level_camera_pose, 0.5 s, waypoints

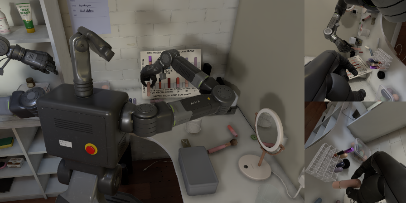R -24 641 1053, 1 95 30, -99 -4 16, 7, tips 16 30 125, 15 61 125, 7 44 67, -10 42 60, -22 41 54. L -467 511 956, 25 80 54, -95 10 29, 20, tips 15 -22 125, 16 -71 126, 6 -43 74, -10 -40 66, -21 -39 59. Base. Camera 862, 0 58 82, 100 1 0
R494660513501595530401496516007t500500500i500500500m500500500r500500500l500500500 L383628489525580554405510529020t500500500i500500500m500500500r500500500l500500500 B500500500

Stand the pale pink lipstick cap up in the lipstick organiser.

R487659513497594534400496503000t500504499i500496499m500500501l501500500 Lr500500499
